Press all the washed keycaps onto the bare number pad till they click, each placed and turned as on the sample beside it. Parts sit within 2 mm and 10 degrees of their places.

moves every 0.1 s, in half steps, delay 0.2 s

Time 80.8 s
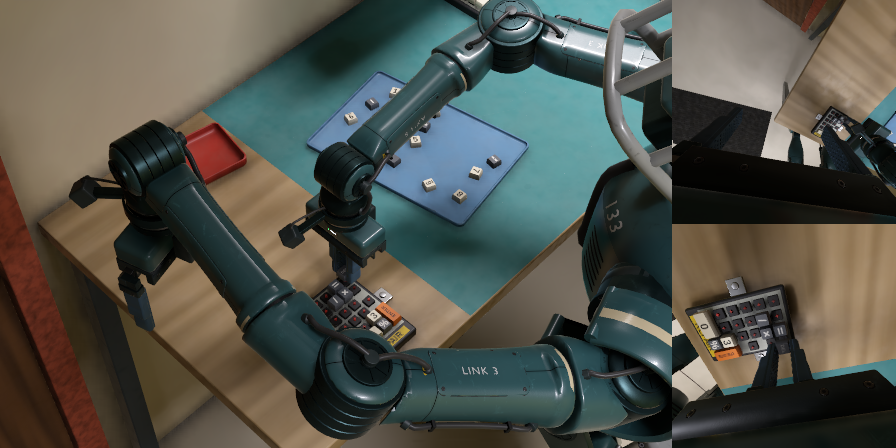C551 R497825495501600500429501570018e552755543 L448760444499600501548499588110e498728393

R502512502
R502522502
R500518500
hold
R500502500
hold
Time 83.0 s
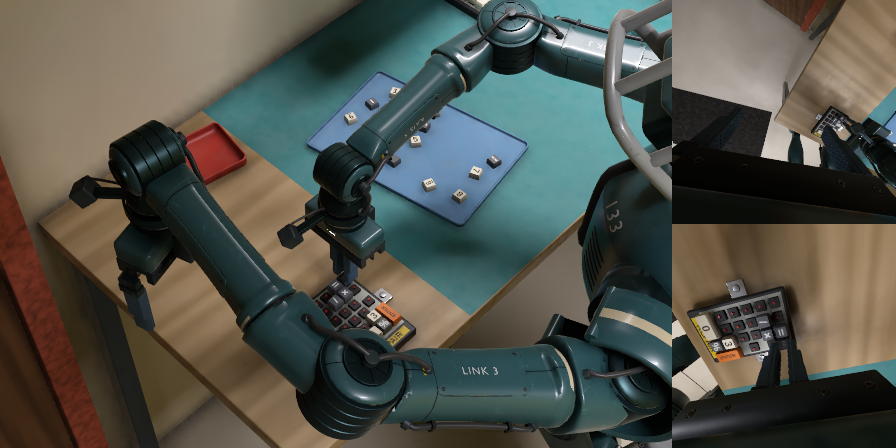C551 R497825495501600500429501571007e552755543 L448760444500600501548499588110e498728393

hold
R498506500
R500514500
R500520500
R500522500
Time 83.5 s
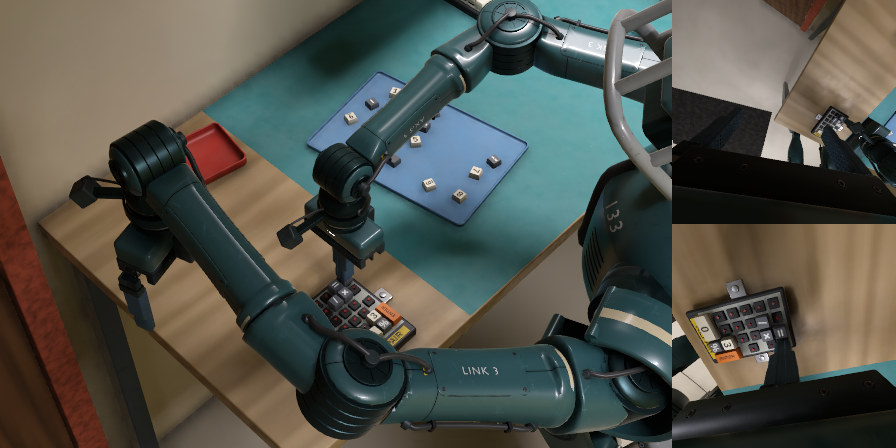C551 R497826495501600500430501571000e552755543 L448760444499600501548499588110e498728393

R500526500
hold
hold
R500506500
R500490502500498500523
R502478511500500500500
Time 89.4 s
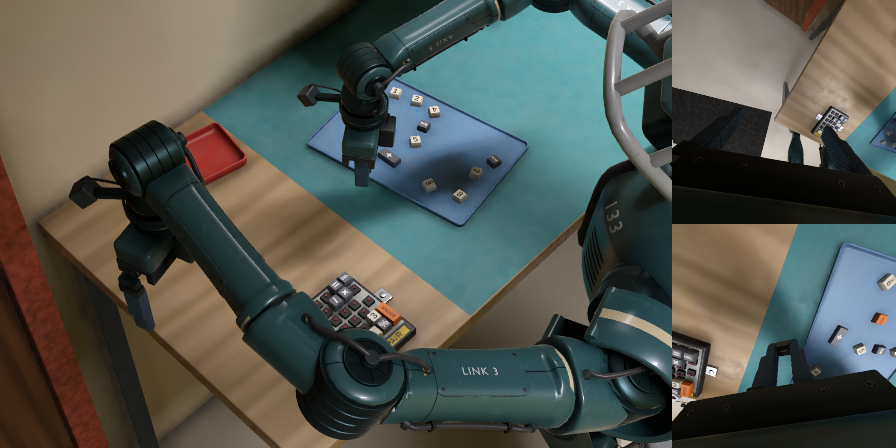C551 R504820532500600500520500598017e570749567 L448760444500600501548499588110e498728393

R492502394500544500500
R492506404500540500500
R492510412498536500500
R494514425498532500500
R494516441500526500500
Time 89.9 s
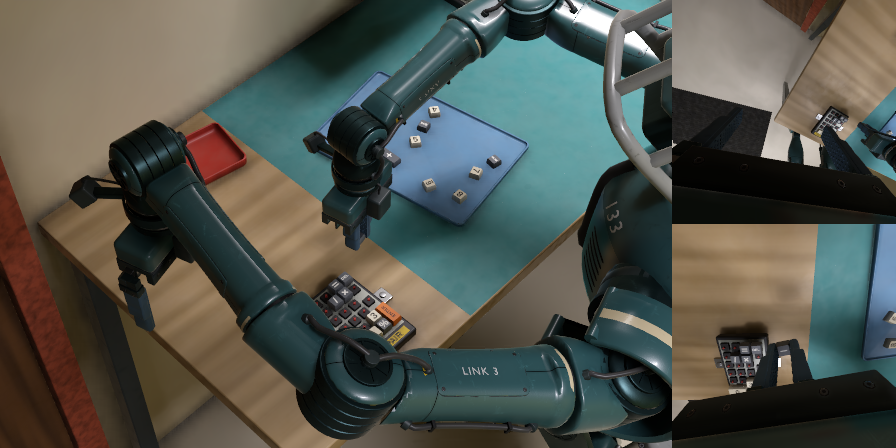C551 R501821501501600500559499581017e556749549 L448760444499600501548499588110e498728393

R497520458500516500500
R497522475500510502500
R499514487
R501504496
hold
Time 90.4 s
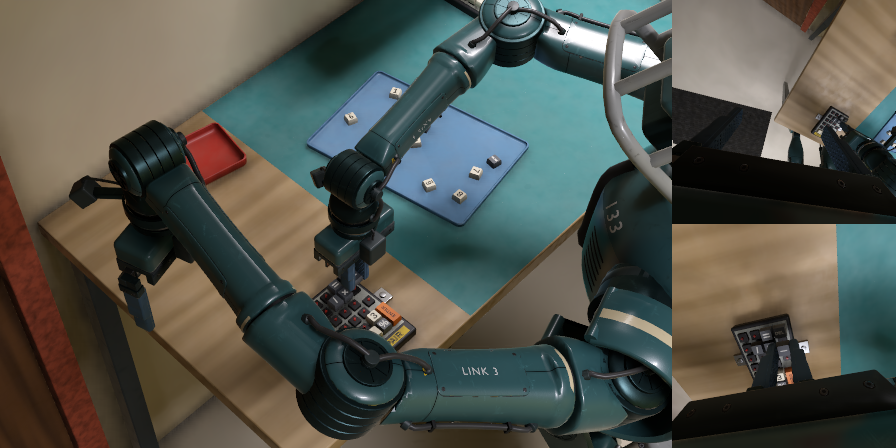C551 R501825491501600500571500571017e552751542 L448760444499600501548499588110e498728393

hold
R500504502
R500508502
R500508500
R500504500
R500502500
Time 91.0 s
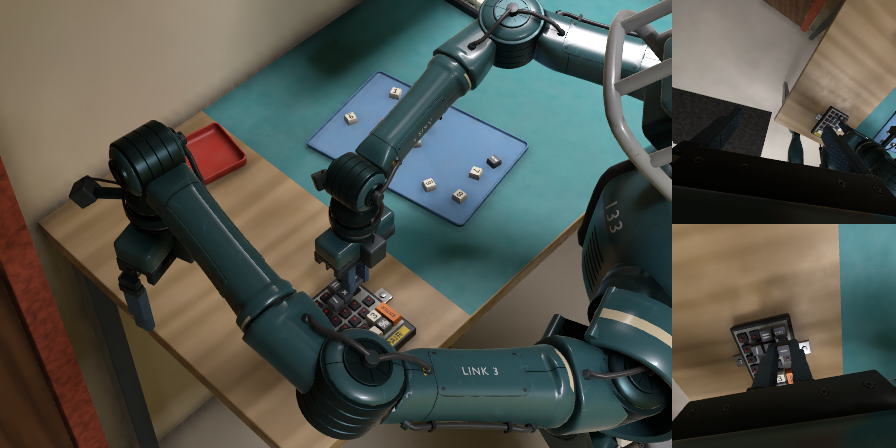C551 R501826491500600500570500571017e552752542 L448760444500600501548499588110e498728393

hold
hold
R500500500500500500510
R500500500500500500503
hold
hold
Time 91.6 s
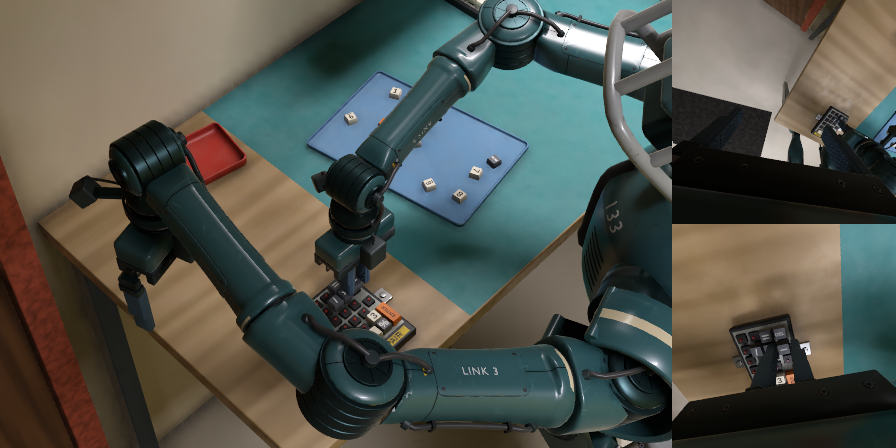C551 R501827491500600500570500571020e552752542 L448760444500600501548499588110e498728393

hold
hold
R500494500
R498488502500500500480
hold
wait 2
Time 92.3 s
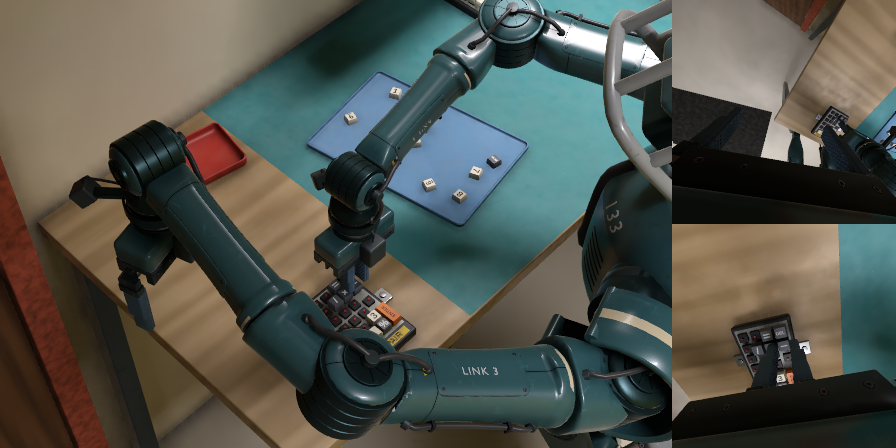C551 R500825491500600500570500571014e552752542 L448760444500600501548499588110e498728393

hold
R500508500
R500518500
R500522500
R500524500
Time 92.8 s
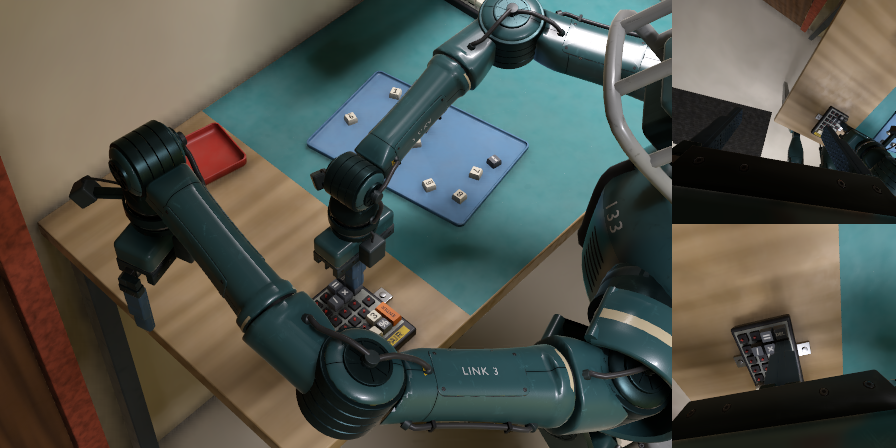C551 R500827491500600500570500571000e552752542 L448760444499600501548499588110e498728393

R500526500
R502524500500500498500
hold
hold
R502506500
R502490500500500498523
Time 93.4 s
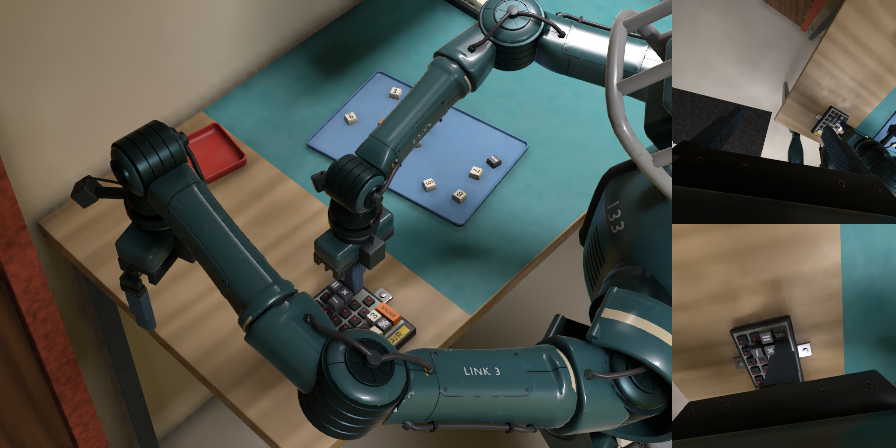C551 R500827491500600500571500571000e552753542 L449760444499600501548499588110e498728393

R509476508
R517468518500502500500
R531472535500504502500
R543478548500504500500e535472557
R554482563500504500500e547472567
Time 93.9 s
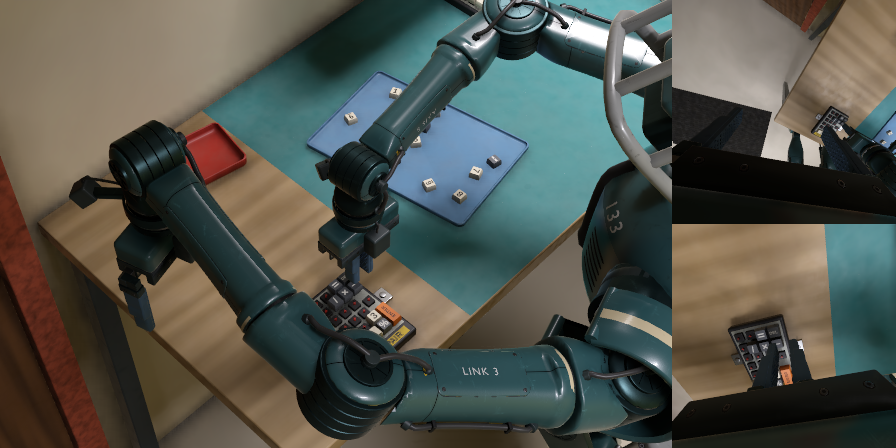C551 R504822495500600500572500570023e555749547 L448760444500600501548499588110e498728393

R564486575500506500500e559476576
R574492585500508500500e573482581
R579496591500506498500
R584502596500506498500
R585506598500508498500
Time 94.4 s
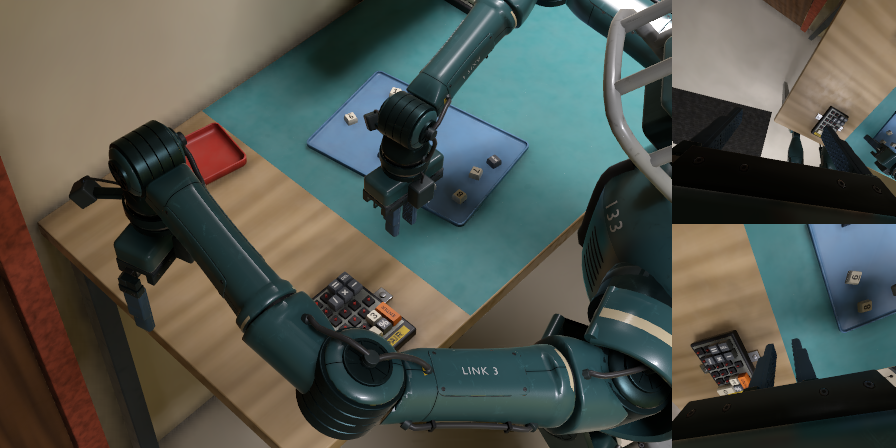C551 R520819513500600500575500566023e568743563 L448760444500600501548499588110e498728393

R585510598500508498500
R582512595500508498500e609504552
R577516588500508498500
R571518581500506498500
R561522570500504498500
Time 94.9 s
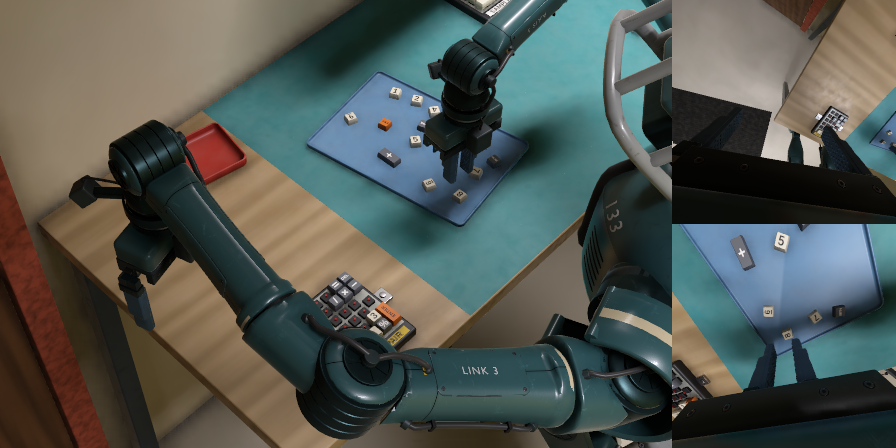C551 R542820539500600499580500560023e596744582 L448760444500600501548499588110e498728393

R551526558500504498500
R536530541
R521528525502502500500
R510518512
hold
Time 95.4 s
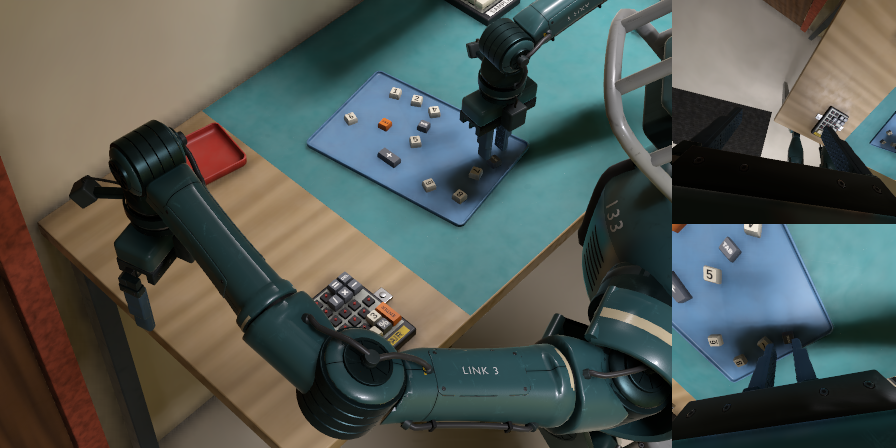C551 R556828554501600499582500558023e619749588 L448760444500600501548499588110e498728393

hold
R500500500
R500502500
R500516500
R500528500500498500500
R500528500
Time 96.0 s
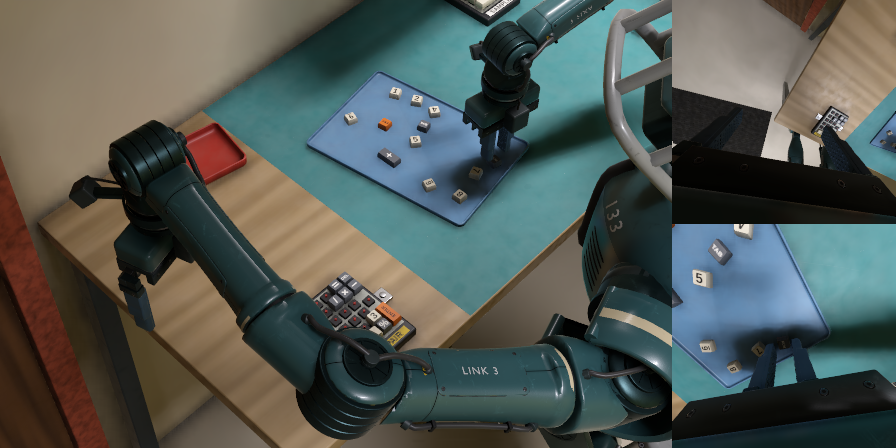C551 R556829555500600499582500557023e619750588 L448760444500600501548499588110e498728393

R500520500500498500500e488500497
R500510500
R498504500
hold
hold
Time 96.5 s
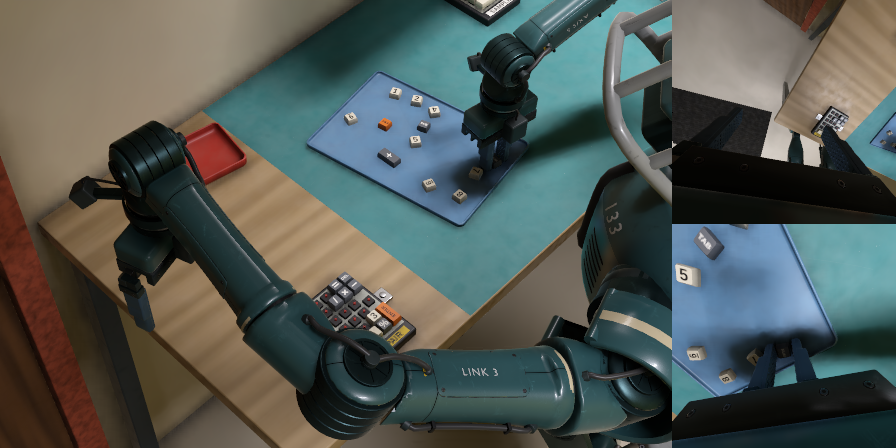C551 R556834555501600499581500559023e617751588 L448760444500600501548499588110e498728393

R500502500500500500489
hold
hold
hold
hold
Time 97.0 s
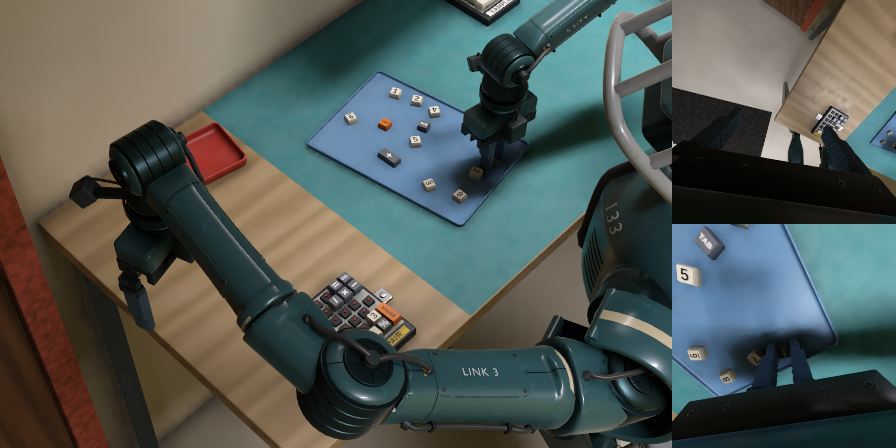C551 R556834555501600499581500559018e617751588 L448760444500600501548499588110e498728393

hold
R502490500
R500478498
R493470492500496500500
R487472485500490500500
R475474472500482500500
R464476459498474500500
R450476448500464500500
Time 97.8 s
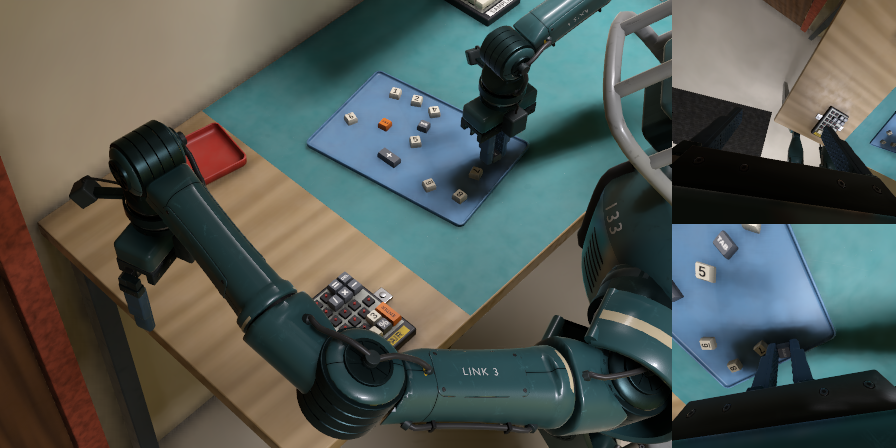C551 R555828553500600499578500563018e615748587 L448760444500600501548499588110e498728393

R442478436500458500500
R436482427500452500500
R429484421500448500500e400484462
R424484416498444500500e396488451
R419486409498440502500e400494444
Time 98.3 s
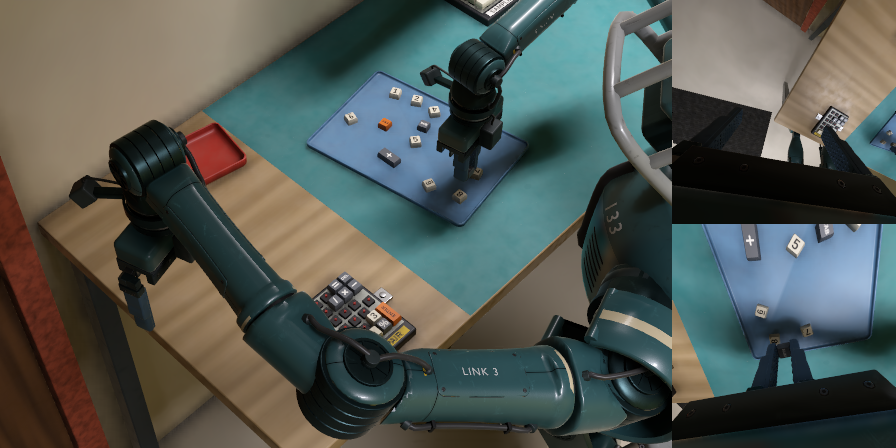C551 R540823536501600499549500587018e592745581 L448760444499600501548499588110e498728393

R419490409500440502500
R417490409500440502500
R418494407500438502500
R419498409500440502500
R422500416500442502500
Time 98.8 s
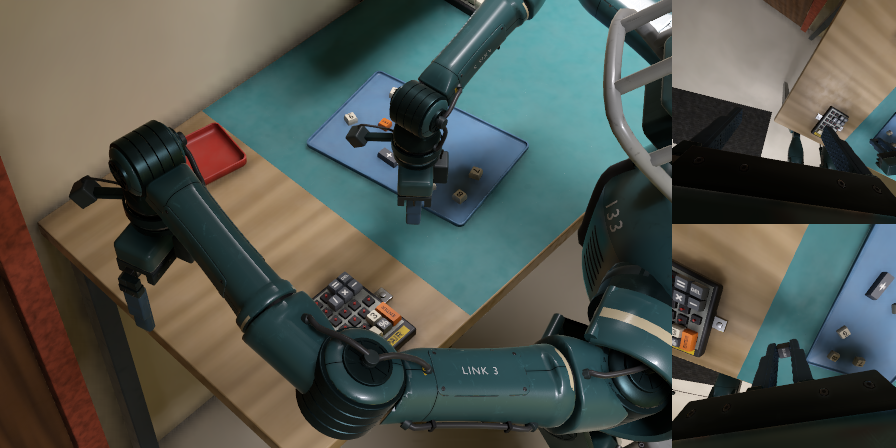C551 R518820512501600499495501600018e566745562 L448760444499600501548499588110e498728393

R427502419500446502500
R434506428500450502500
R440510436500456502500
R450514446500464502500
R458518456500470502500
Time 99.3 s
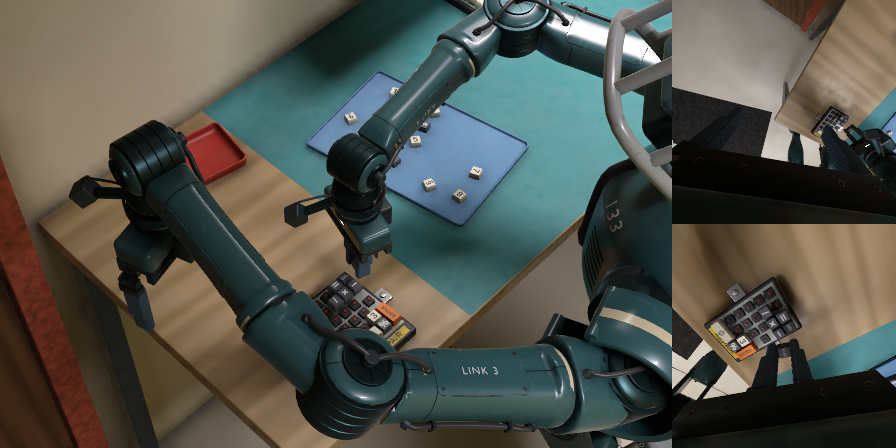C551 R498820490501600500446501584018e551751538 L448760444499600501548499588110e498728393

R469522471500478502500
R481522484500486500500
R491514494
hold
R500500502502500502500
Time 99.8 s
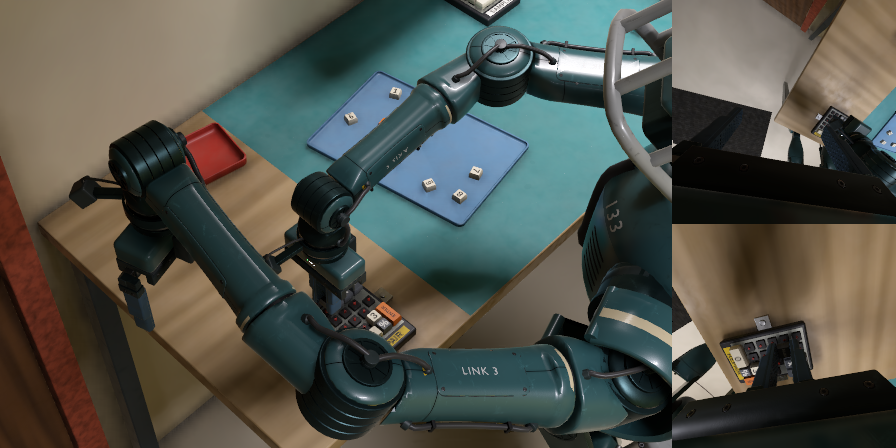C551 R490825481501600499430501571018e547756527 L448760444499600501548499588110e498728393

hold
hold
R500504500
R500510500
R500514500
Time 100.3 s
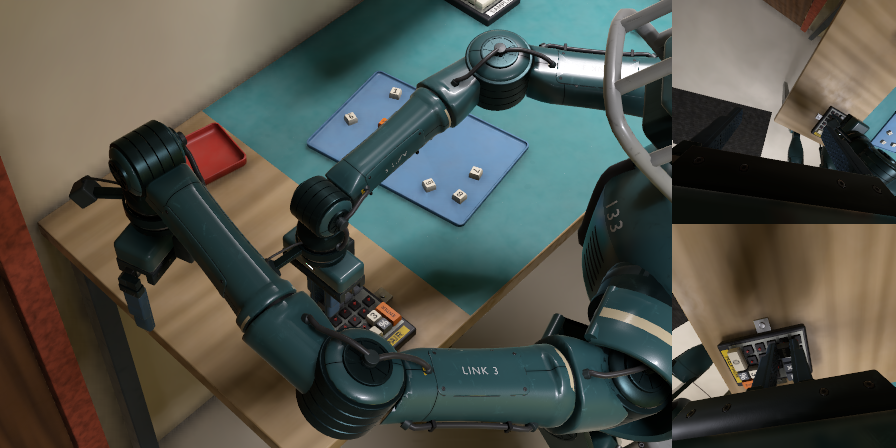C551 R490825481500600500429500571018e547756527 L448760444500600501548499588110e498728393

R500514500
R500512500
hold
hold
R500498498
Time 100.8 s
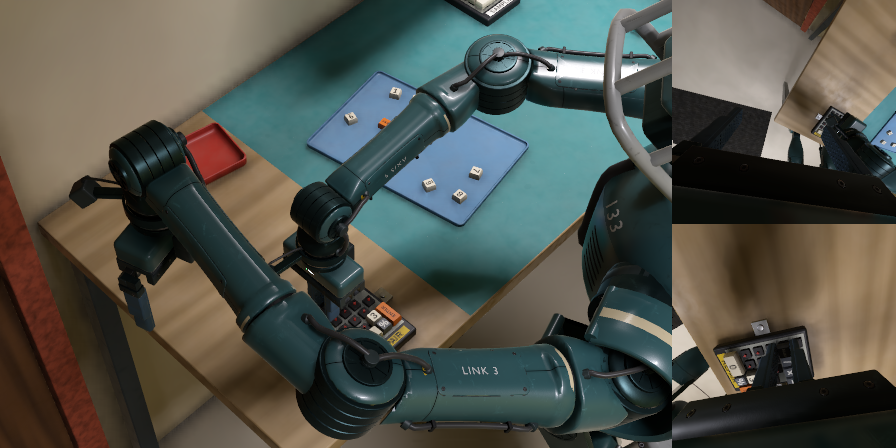C551 R490828481500600500429500571018e547758527 L448760444500600501548499588110e498728393

R500496498
R498498498
R500504500
hold
R500502500
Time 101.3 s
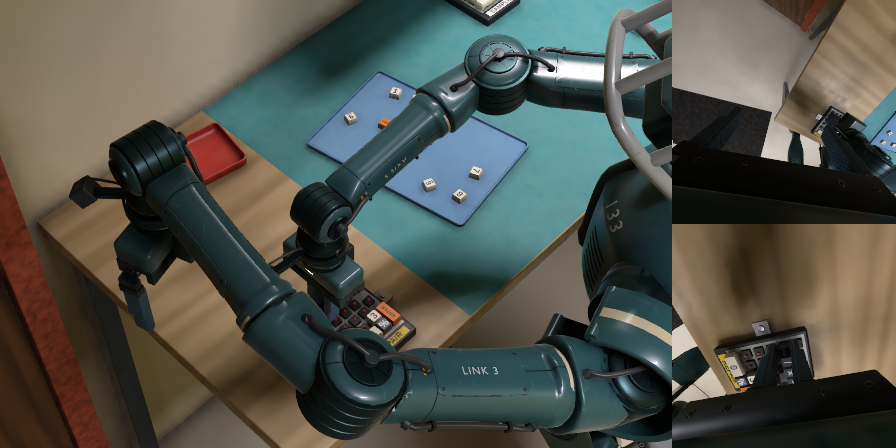C551 R490828481500600500429500571018e547758526 L448760444500600501548499588110e498728393

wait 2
R500502500500500500510
R500502500500500500503
R500494500
R500482498
R500478500
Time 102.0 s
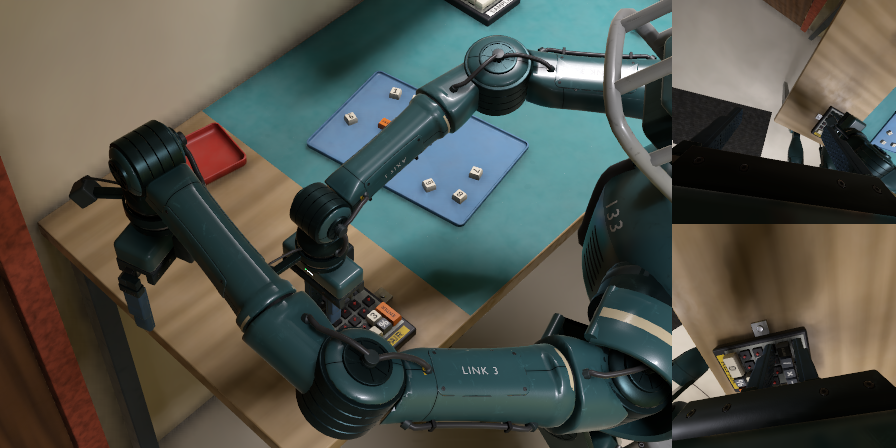C551 R490828481500600500429500571022e547758526 L448760444500600501548499588110e498728393

R503488503
R503496505
hold
hold
R500500500500500500479
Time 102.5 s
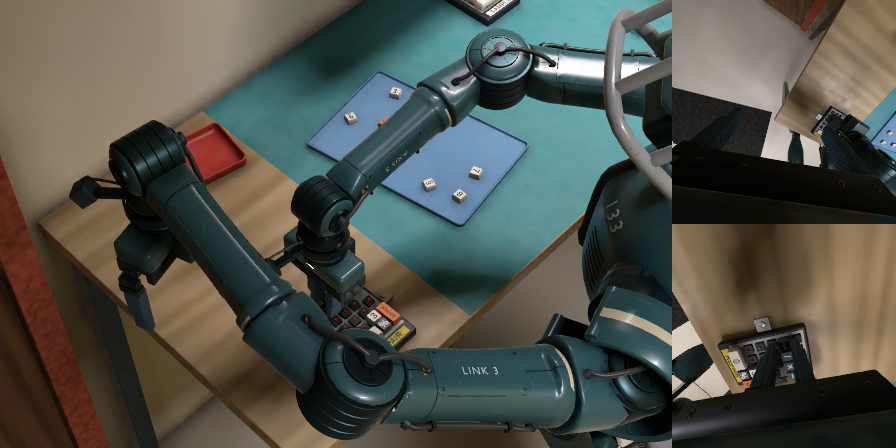C551 R490825481500600500429500571021e547756528 L448760444500600501548499588110e498728393

hold
hold
hold
R500502500
R500510500
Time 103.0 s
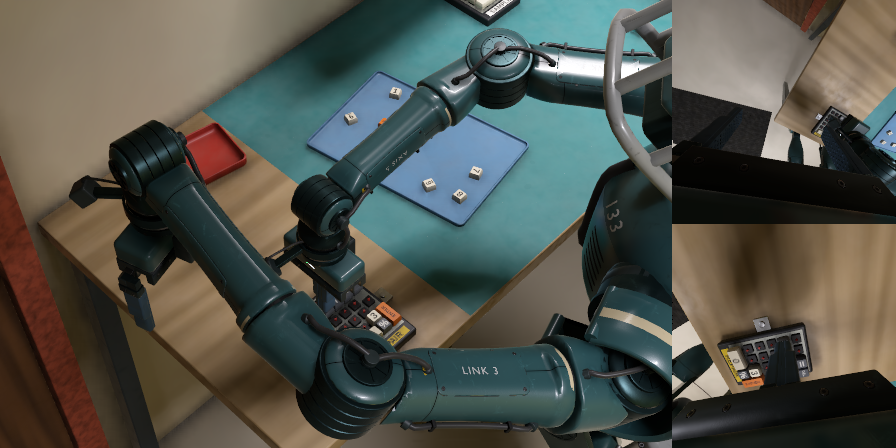C551 R490825481500600500429500571000e547756528 L448760444500600501548499588110e498728393

R500518500
R500522500
R500524500
R500526500
hold
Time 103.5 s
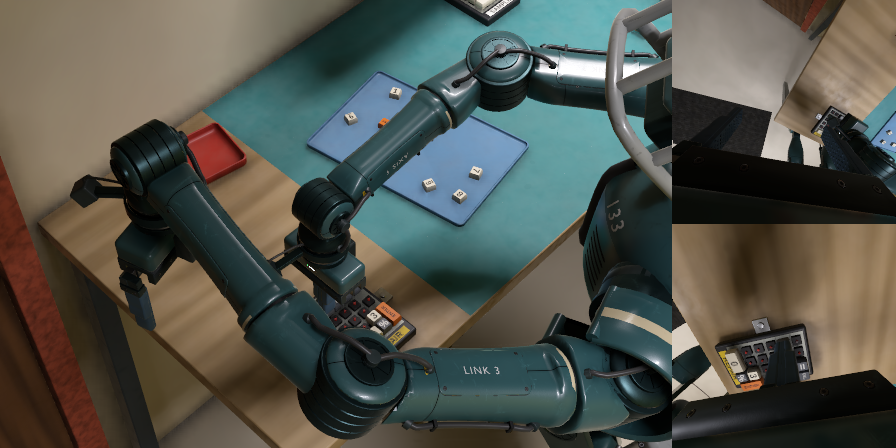C551 R490827481500600500429500571000e547757527 L449759444499600501548499588110e498728393

hold
R500508500
R502490500500500498523
R503478507
R504472517
R509476535500498500500
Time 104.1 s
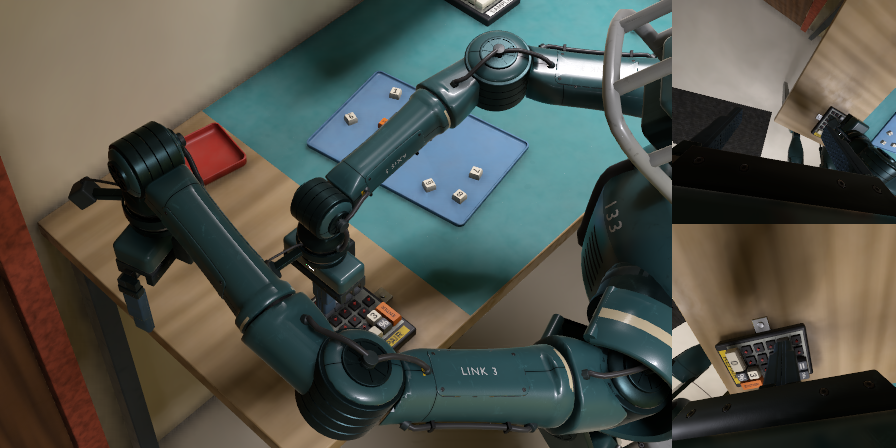C551 R490826481501600500429500571004e547757527 L448760444500600501548499588110e498728393

R511480552
R516482569498496500500
R520486580
R521490591500496500500
R524494599500496500500
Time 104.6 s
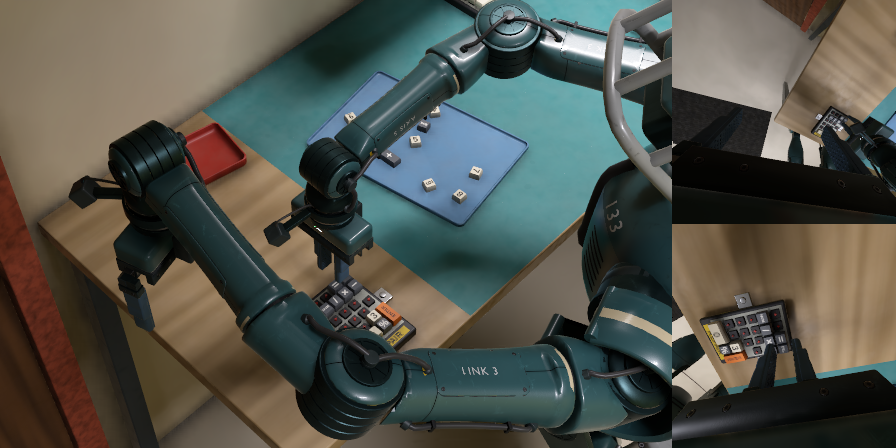C551 R493820495500600500428501569023e550752538 L448760444500600501548499588110e498728393

R526496608500496500500
R527498612500494500500e550490570
R529502615
R530504617502496498500
R530506617502494498500
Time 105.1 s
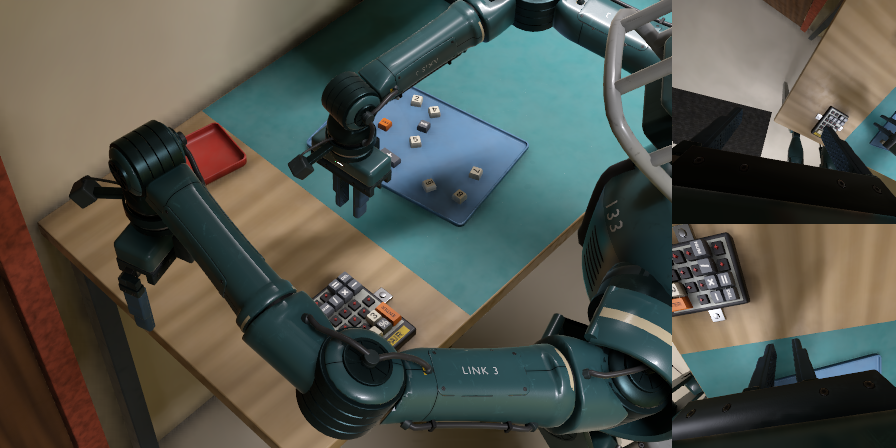C551 R500819523500600499425500566023e562750559 L448760444500600501548499588110e498728393

R529508615500494500500
R528512608500496500500
R527514604500496498500
R525516593500496498500
R521518584500496500500
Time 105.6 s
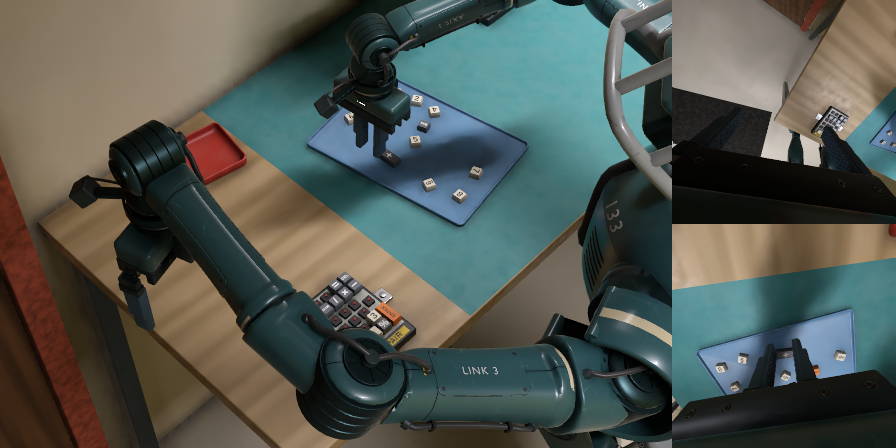C551 R508821553500600500422500563023e577751573 L448760444500600501548499588110e498728393

R517520571
R516522559500498500500
R510526541
R505524526
R504516511
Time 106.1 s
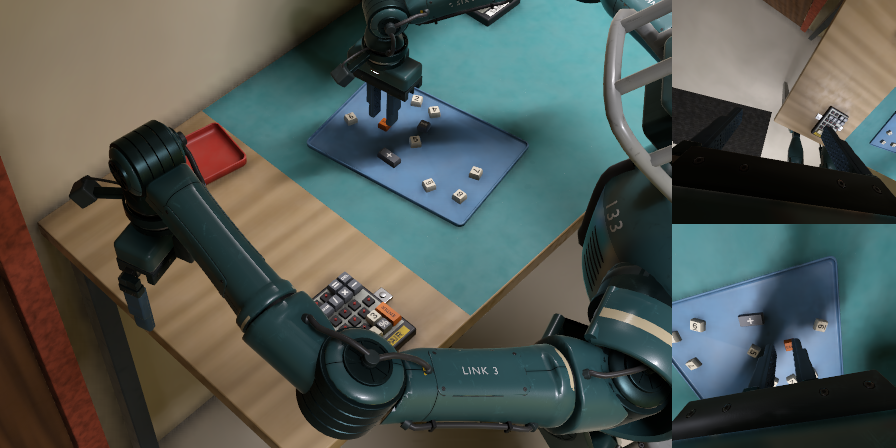C551 R513826573500600499420501560023e585755579 L448760444500600501548499588110e498728393

hold
R500500500
hold
R498502500
R500514500
R500528498e494502499
